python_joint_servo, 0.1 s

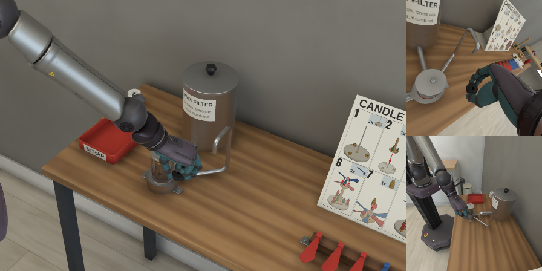R joints 3 26 -12 111 24 8 -18, 553 -106 120, -1 2 -100, 96 -29 -1, 24, tips 16 26 125, 25 65 126, 6 66 125, -10 43 56, -22 42 51. Torso joints 671. Base. Camera 97 -1059 1133, 37 67 -64, 89 -45 3
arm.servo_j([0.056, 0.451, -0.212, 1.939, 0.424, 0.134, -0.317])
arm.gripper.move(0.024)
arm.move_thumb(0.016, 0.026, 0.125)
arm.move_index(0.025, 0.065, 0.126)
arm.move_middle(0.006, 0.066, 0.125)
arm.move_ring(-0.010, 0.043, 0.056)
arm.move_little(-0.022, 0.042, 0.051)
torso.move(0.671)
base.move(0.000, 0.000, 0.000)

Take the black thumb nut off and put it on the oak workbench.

arm.servo_j([-0.397, 0.595, -0.687, 1.921, 0.345, 0.169, 0.209])
arm.gripper.move(0.009)
arm.move_thumb(0.018, 0.039, 0.122)
arm.move_index(0.023, 0.056, 0.123)
arm.move_middle(0.006, 0.063, 0.125)
arm.move_little(-0.021, 0.042, 0.050)
